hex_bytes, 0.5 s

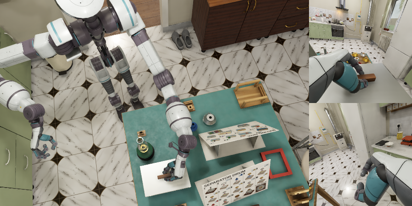R -676 1325 278, 57 70 -43, -60 0 -80, 11, tips 24 36 133, 26 81 136, 9 54 93. L -23 1487 165, -61 76 -22, -25 8 96, 0, tips 31 -40 154, 30 -77 156, 8 -43 95. Base. Camera 1661, -6 92 39, 100 7 0

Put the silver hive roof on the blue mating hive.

800800800800800800E7B8008008008008008008008008007FD807813800800800E207C87C68058018037F47F47FF800800800800
